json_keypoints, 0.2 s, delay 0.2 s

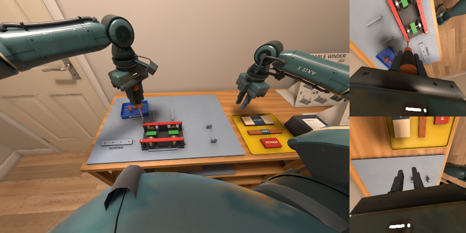R 390 -430 158, 0 0 -100, -100 8 0, 23. L 477 2 223, 0 1 -100, -61 79 1, 29. Base. Head -18 47. Camera 104 -25 498, 65 -21 -73, -31 -95 0
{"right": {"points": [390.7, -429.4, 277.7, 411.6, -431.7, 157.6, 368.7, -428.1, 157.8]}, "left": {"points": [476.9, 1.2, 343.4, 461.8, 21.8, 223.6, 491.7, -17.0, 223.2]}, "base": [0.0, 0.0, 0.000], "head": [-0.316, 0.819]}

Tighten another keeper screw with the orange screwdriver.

{"right": {"points": [391.2, -429.4, 277.2, 411.9, -431.7, 157.1, 369.1, -428.1, 157.4]}, "left": {"points": [477.8, 2.2, 339.4, 480.4, 11.8, 219.4, 475.0, -7.4, 219.4]}, "base": [-0.2, 0.0, 0.000], "head": [-0.314, 0.819]}
